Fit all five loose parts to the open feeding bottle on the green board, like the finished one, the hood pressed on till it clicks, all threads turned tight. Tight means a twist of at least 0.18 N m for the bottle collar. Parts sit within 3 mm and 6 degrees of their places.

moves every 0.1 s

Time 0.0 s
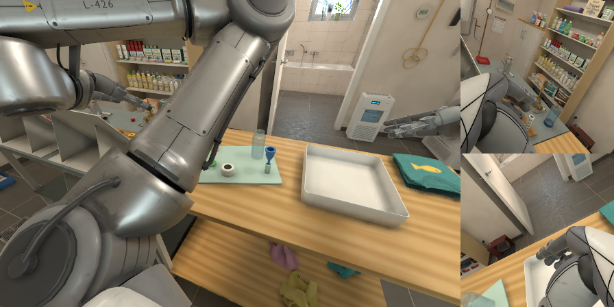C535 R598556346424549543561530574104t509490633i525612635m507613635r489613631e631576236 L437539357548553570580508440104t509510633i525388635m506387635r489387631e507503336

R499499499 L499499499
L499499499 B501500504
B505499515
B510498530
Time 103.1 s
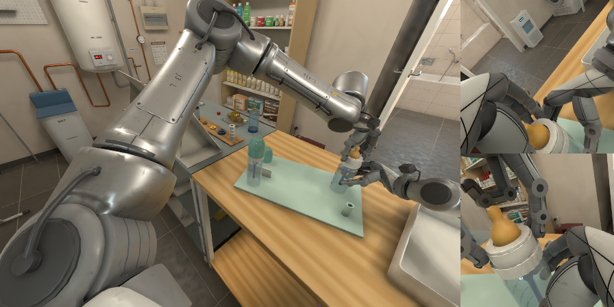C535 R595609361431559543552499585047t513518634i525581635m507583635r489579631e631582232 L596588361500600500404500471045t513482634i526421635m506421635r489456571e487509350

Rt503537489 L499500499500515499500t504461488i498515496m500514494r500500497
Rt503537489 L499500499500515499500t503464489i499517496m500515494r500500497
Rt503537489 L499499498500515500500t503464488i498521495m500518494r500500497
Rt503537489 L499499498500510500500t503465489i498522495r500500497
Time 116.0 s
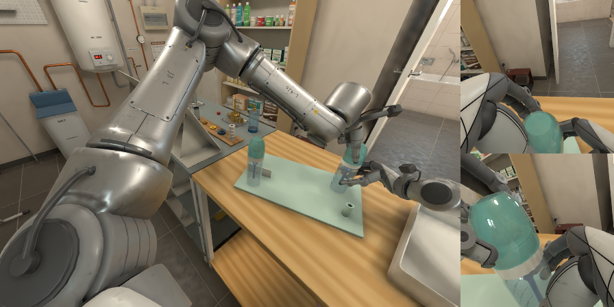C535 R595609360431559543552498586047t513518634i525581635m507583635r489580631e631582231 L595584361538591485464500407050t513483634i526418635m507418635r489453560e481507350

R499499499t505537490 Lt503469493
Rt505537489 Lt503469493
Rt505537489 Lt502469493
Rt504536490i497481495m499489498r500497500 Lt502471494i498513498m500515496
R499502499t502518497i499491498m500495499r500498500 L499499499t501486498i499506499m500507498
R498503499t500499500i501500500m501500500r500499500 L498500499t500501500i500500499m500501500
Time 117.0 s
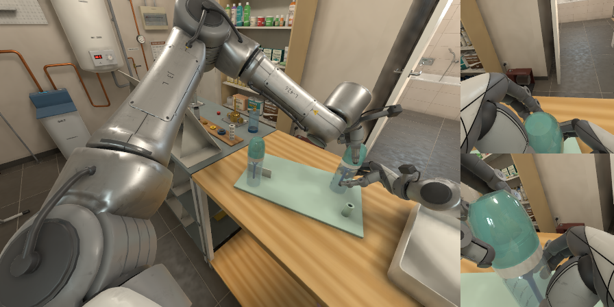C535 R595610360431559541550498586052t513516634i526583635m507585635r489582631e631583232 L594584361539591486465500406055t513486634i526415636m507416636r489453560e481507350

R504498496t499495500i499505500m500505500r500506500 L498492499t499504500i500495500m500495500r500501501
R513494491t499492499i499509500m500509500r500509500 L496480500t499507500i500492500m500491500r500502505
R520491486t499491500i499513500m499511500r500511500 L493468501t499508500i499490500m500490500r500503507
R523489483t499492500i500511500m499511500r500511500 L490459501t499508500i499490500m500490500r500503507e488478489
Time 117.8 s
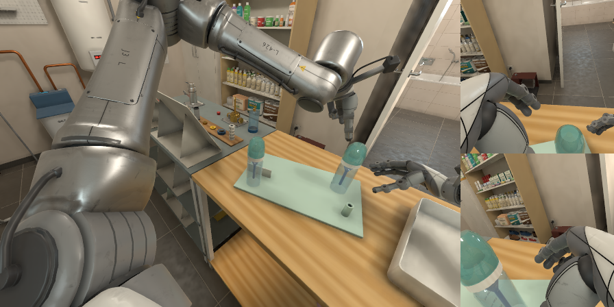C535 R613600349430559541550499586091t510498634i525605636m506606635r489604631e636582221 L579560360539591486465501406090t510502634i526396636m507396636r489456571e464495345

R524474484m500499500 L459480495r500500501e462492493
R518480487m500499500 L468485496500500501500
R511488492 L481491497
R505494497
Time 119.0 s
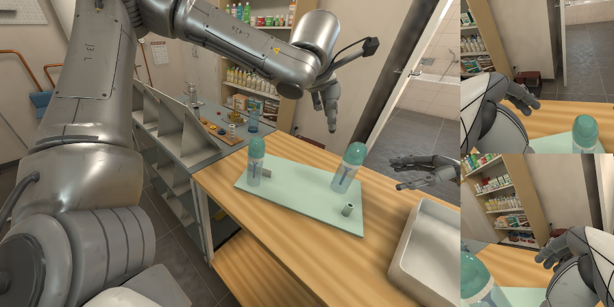C535 R621592345430559541550499587091t510497634i525605636m506605635r489605631e638578216 L567555359539591486466500406091t510502634i526396636m507396636r489456571e449493343

hold
hold
hold
hold
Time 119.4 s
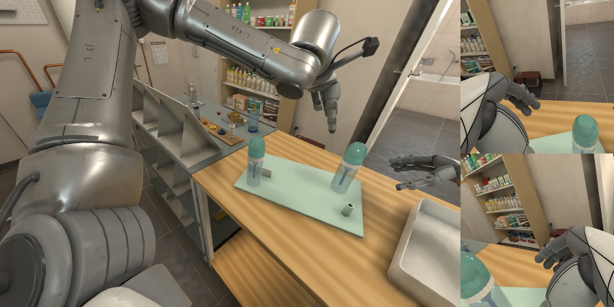C535 R621592345430559541550499587091t510497634i525605636m506605635r489605631e638578216 L567555359539591486466500406091t510502634i526396636m507396636r489456571e449493343

done
